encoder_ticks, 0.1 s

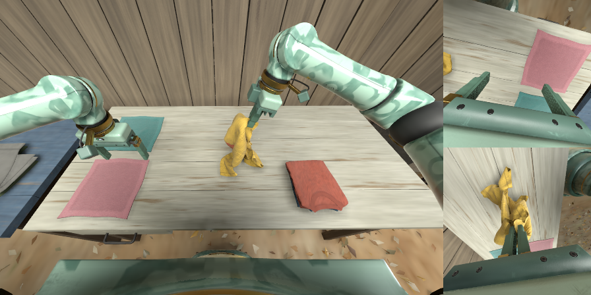R joints 85 32 -69 98 126 -113 13, 485 -92 1062, -1 26 -96, -100 3 1, 5. L joints 84 66 -80 122 121 -112 91, 400 298 1001, 1 1 -100, 0 100 1, 110. Torso joints 352. Base. Head 0 52. Camera 136 0 1381, 61 0 -79, 0 -100 0
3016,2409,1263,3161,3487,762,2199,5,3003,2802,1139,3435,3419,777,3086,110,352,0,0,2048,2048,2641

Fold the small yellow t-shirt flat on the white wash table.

3047,2406,1292,3152,3535,776,2197,0,3003,2802,1139,3436,3419,777,3086,110,352,0,0,2048,2048,2640
